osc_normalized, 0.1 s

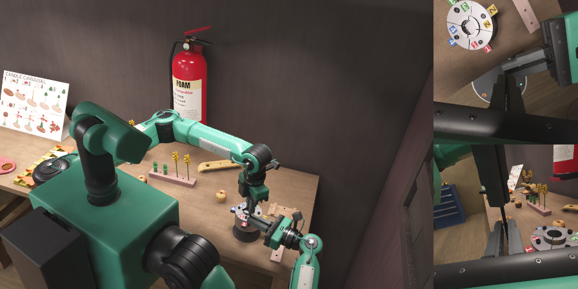R 437 -229 188, -2 100 0, 100 2 1, 8. L 436 -220 235, 0 0 -100, -49 -87 0, 4. Base. Camera -334 -578 1085, 68 44 -58, 56 -83 3

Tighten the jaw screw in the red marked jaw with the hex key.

[0.000, 0.000, 0.000, 0.000, 0.000, 0.000, 0.56, 0.000, 0.000, 0.000, 0.000, 0.000, 0.000, 1.00, 0.000, 0.000, 0.000]
